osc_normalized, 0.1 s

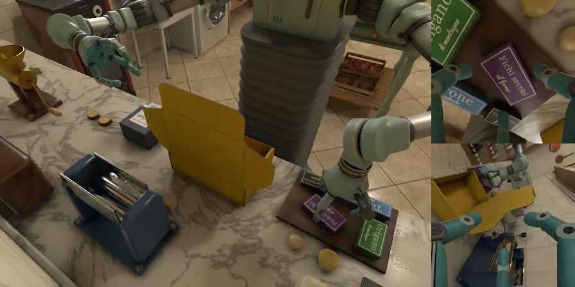R 561 -267 290, -2 97 -24, 81 15 56, 65, tips 0 -41 147, 35 20 147, -35 20 147. L 498 326 61, 0 0 -100, 94 -34 0, 91, tips 0 54 146, 46 -27 147, -46 -27 147. Base. Camera 948 294 662, -57 -40 -72, -56 83 -3

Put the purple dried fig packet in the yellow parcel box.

[0.000, 0.000, 0.000, 0.000, 0.000, 0.000, 0.07, 0.000, 0.000, 0.000, 0.000, 0.000, 0.000, 0.000, 0.000, 0.000, 0.002, -0.003, -0.048, 0.000, 0.000, 0.000, -0.20, 0.000, -0.031, 0.001, -0.029, 0.012, 0.002, 0.029, 0.012, 0.002, 0.000, 0.000, 0.000]
